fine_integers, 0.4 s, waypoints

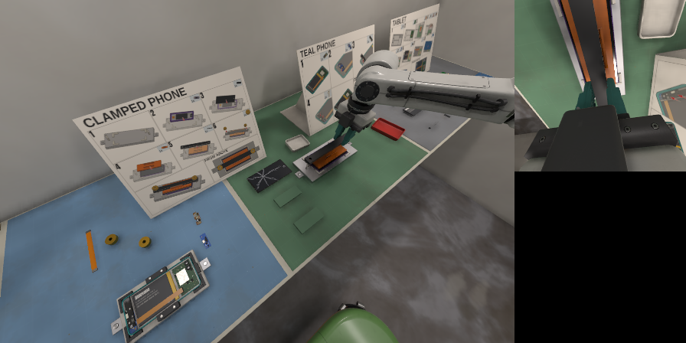R 701 -342 75, 0 -1 -100, 100 0 0, 23. Base. Head -35 55. Camera 501 154 517, 47 -33 -82, -57 -82 0
70056,-34191,7531,22180,22176,-41,2324,0,0,0,-6109,9610

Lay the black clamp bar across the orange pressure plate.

70054,-34221,6586,22192,22184,-22,0,-3,8,0,-6111,9608
